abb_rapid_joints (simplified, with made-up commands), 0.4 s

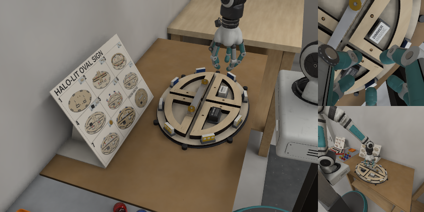R joints 41 6 133 -1 41 164, 341 -241 185, -1 0 -100, -91 41 0, 50, tips 0 -33 147, 31 -10 147, 19 27 146, -19 27 147, -31 -10 147. Torso joints 763. Base. Camera 292 849 786, 22 -77 -60, -96 -27 -1
MoveAbsJ [40.5,6.1,133.0,-0.5,41.0,163.9], v10, fine, tool0;
g_MoveTo 50.3;
Set_thumb [0.0,-33.2,147.0];
Set_index [31.3,-10.0,147.0];
Set_middle [18.9,27.1,146.1];
Set_ring [-19.3,27.0,146.6];
Set_little [-31.4,-10.2,146.5];
Set_torso [762.8];
Set_base [0.0,0.0,0.0];

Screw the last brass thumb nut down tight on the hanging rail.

Stop;
